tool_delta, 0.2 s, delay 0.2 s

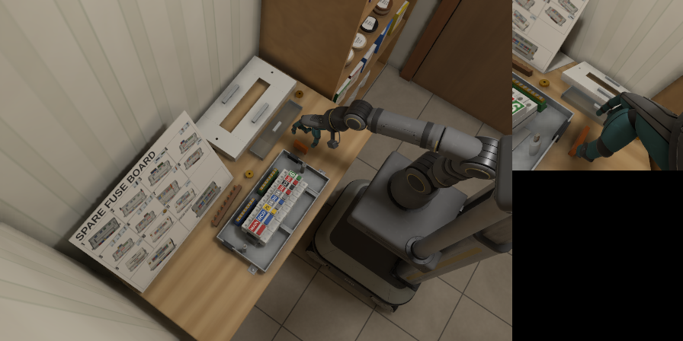R 172 1203 580, -15 97 -20, -78 0 62, 38, tips 12 4 105, 13 74 106, 6 36 62. Base. Camera 1290, 2 93 37, 100 -3 0

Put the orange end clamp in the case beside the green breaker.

R496500508500500500499t500500500i500500500m500500499 B500500500
